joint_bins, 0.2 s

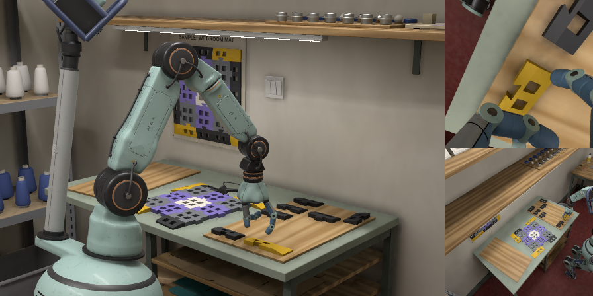R joints 21 12 123 6 36 -26, 342 -139 65, 0 0 -100, 100 0 0, 65, tips 0 29 103, 41 23 147, -40 23 147. Torso joints 195. Base. Camera -1079 -1336 749, 71 66 -23, 68 -73 0

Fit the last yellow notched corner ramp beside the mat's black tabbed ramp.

128 129 129 128 126 128 117 128 128 128 128 128 128 128 128 128 128 128 128 128
